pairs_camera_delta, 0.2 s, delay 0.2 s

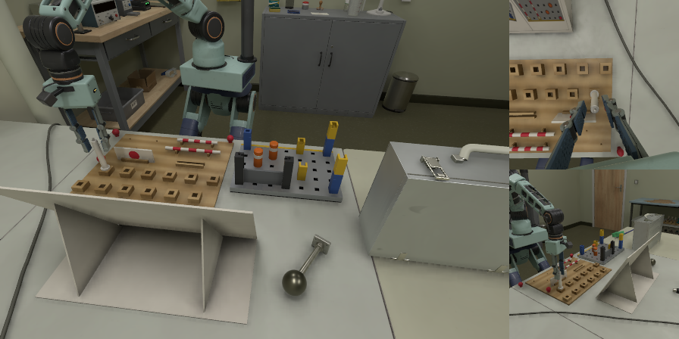R -447 -73 735, -3 78 62, -99 7 -13, 38. Base. Camera 533, 3 -78 -63

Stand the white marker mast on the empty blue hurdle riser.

position x=-1 y=+1 z=+1 grip=-31 | base forward=+0 left=+0 turn_left=+0.0
